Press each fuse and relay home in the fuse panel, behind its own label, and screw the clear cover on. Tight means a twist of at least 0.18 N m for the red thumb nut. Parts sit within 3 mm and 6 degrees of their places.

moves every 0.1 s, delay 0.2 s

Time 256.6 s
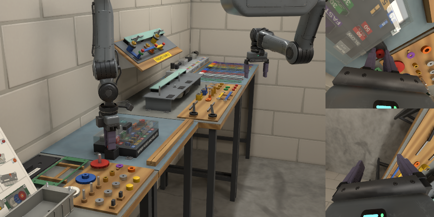C517 R620616757500600500402500480094e644569671 L449646591500600501543501410024e447501603

hold
L500499502501499500510
L500499502501499500506
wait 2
L501500499500496500500
L501500499500476500500
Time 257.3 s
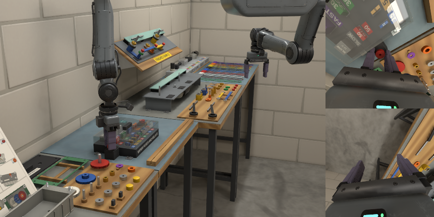C517 R620616758500600500402500480094e644569671 L448645592500600501543501410034e447501603

L500501500500455500500
L499500500500446500500
L500500500500444500500
L500500499500444500500
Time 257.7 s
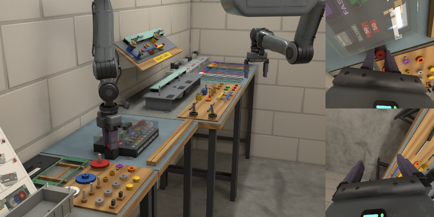C517 R620616758500600500402500480094e644569671 L449646592499600501572501430030e447501603

L500500499500444500500
L500500500500444500500
L500500500500444500500
L500500500500444500500
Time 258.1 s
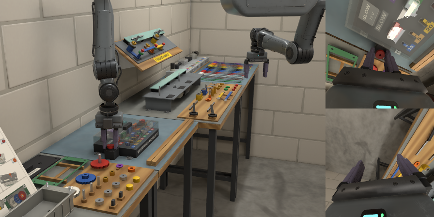C517 R620616758500600500402500480094e644569671 L448646592499600500600501509030e448501603

L500500500500445500500
L500500500500444500500
L500500499499444500500
L500500500499444500500
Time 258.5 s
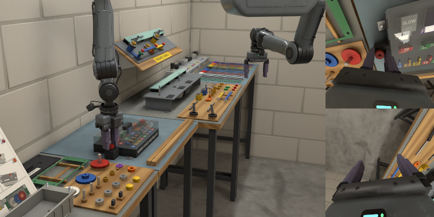C517 R620616758500600500402500480094e644569671 L448646592499600500559501581030e448501603

L500500501500444500500
L500500500500444500500
L500500500500445500500
L500500500500444500500
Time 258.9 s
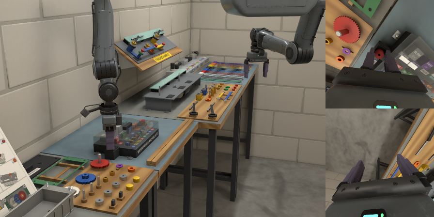C517 R620616758500600500402500480094e644569671 L449646592500600499477501597030e448501603

L501500500500444500500
L501500500500444500500
L501500500500444500500
L500500500499444500500
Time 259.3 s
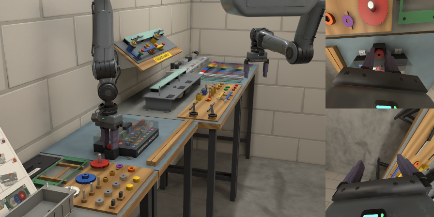C517 R620616758500600500402500480094e644569671 L449646592501600499411501546030e448501602

L500500501500448500470
L500500500500468500500
L500500499
hold
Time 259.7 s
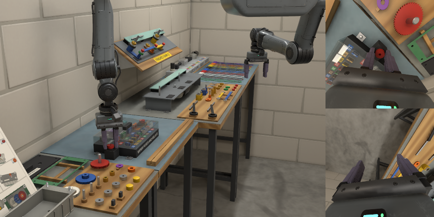C517 R620616758500600500402500480094e644569671 L449646592501600500406501466030e448501602

hold
hold
L500500500500504500500
L500500500500524500500
L500500500500545500500
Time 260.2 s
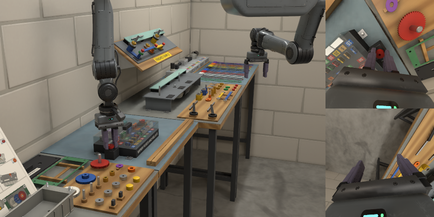C517 R620616758500600500402500480094e644569671 L449646592501600500410501457025e448501602

L500500500500554500500
L500500500500555500500
L499500500500556500500
L499500500500556500500
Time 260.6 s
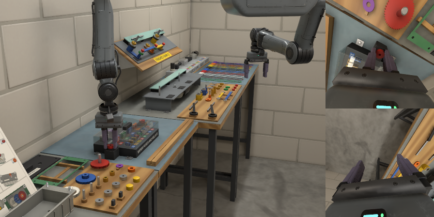C517 R620616758500600500402500480094e644569671 L449646592501600499401501513025e448501602

L499500500500556499500
L499499500500556499500
L499499500500556500500
L499499500500556500500
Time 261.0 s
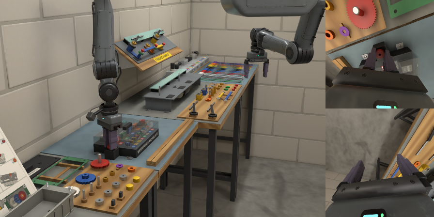C517 R620616758500600500402500480094e644569671 L449646591500600499444501583025e448501602

L498499500500556500500
L498499501500556500500
L498499501500556500500
L498499501501555500500e499500505
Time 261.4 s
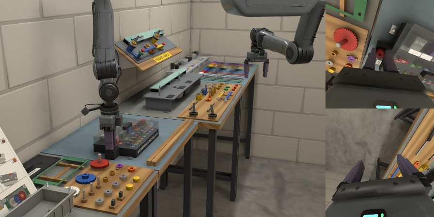C517 R620616758500600500402500480094e644569671 L449646591500600499526501596025e448501602

L499499501501556500500
L499499501501563500500
L499499502501559500500
L499499502501552500500
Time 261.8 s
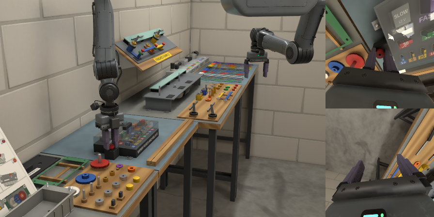C517 R620616758500600500402500480094e644569671 L449646591499600499589501546025e447501603

L499499502501533500500
hold
L499499502500503500500
hold
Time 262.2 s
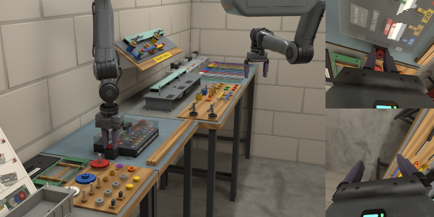C517 R620616757500600500402500480094e644569671 L449646591499600500597501476025e447501603

hold
L499499502500501500510
L499499502501501500506
hold
hold
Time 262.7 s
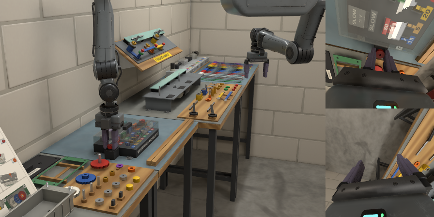C517 R620616757500600500402500480094e644569671 L449646591499600500597501475025e447501603

hold
hold
hold
hold
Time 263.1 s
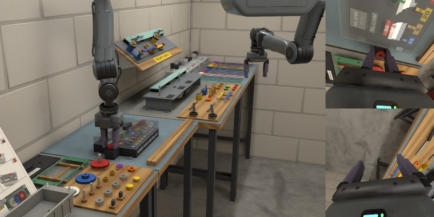C517 R620616758500600500402500480094e644569671 L448646592499600501597501474031e447501603

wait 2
L501483500
L501465499500500500540
L502454498500500500540
L509449497500500500540
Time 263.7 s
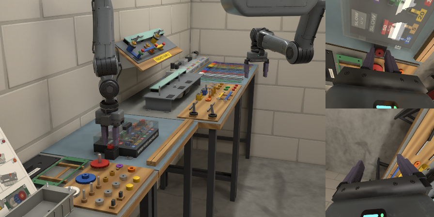C517 R620616758500600500402500480094e644569671 L449640592499600501597501474031e447498603

L516449495500500500540
L521452493500500499540
L523461492500500499534
L520472493
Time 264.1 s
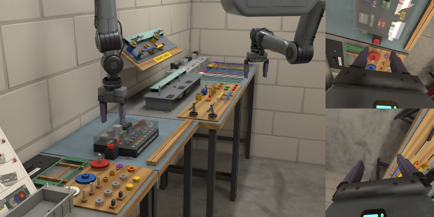C517 R620616758500600500402500480094e644569671 L454618590498600501596502474068e449476597

L512486496
L503496499
hold
hold
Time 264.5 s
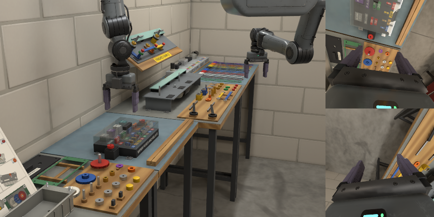C517 R620616758500600500402500480094e644569671 L460608588499600501596501474094e452464596

hold
hold
hold
hold
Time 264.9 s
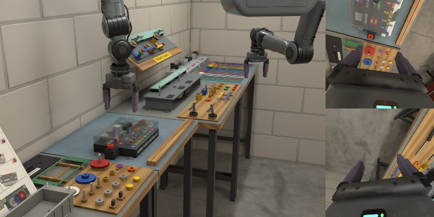C517 R620616758500600500402500480094e644569671 L460608588499600501596501474094e452463596

hold
hold
hold
hold
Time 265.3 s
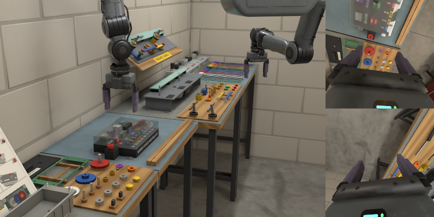C517 R620616758500600500402500480094e644569671 L460608588499600501596501474094e452464596

done
